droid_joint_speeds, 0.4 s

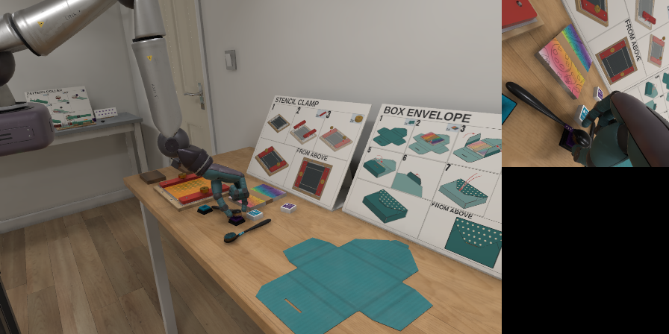R joints 20 68 -2 107 6 -38 -35, 508 -204 34, 1 -42 -91, 100 1 0, 17, tips 15 25 124, 15 69 125, 6 44 74, -10 40 66, -21 39 60. Torso joints 831. Base. Camera 119 -914 419, 50 80 -32, 83 -55 -8

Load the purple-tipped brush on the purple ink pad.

[-0.09, 0.01, -0.05, 0.00, 0.12, -0.04, -0.06, 0.83, 0.000, 0.000, 0.000, 0.000, 0.000, 0.000, 0.000, 0.000, 0.000, 0.000, 0.000, 0.000, 0.000, 0.000, 0.000, 0.000, 0.000, 0.000, 0.000]
